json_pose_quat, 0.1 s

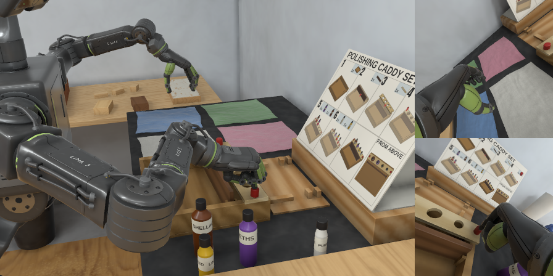R 512 -149 101, 35 8 -93, 94 -4 35, 0, tips 21 44 80, 17 49 125, 6 43 74, -10 40 66, -22 39 60. L 439 408 190, 0 0 -100, -100 0 0, 65, tips 15 -7 124, 21 -87 125, 4 -87 125, -13 -87 122, -28 -90 109. Base. Camera 244 -988 591, 18 91 -39, 98 -21 -5
{"right": {"position": [0.512, -0.149, 0.101], "rotation": [0.097, 0.706, 0.685, 0.155], "gripper": 0.000, "thumb": [0.021, 0.044, 0.080], "index": [0.017, 0.049, 0.125], "middle": [0.006, 0.043, 0.074], "ring": [-0.010, 0.040, 0.066], "little": [-0.022, 0.039, 0.060]}, "left": {"position": [0.439, 0.408, 0.190], "rotation": [0.002, 0.707, -0.708, 0.000], "gripper": 0.065, "thumb": [0.015, -0.007, 0.124], "index": [0.021, -0.087, 0.125], "middle": [0.004, -0.087, 0.125], "ring": [-0.013, -0.087, 0.122], "little": [-0.028, -0.090, 0.109]}, "base": [0.000, 0.000, 0.000]}

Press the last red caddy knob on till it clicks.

{"right": {"position": [0.510, -0.150, 0.087], "rotation": [0.091, 0.707, 0.686, 0.146], "index": [0.017, 0.047, 0.124]}, "left": {"position": [0.439, 0.407, 0.190], "rotation": [0.002, 0.707, -0.707, -0.001]}}
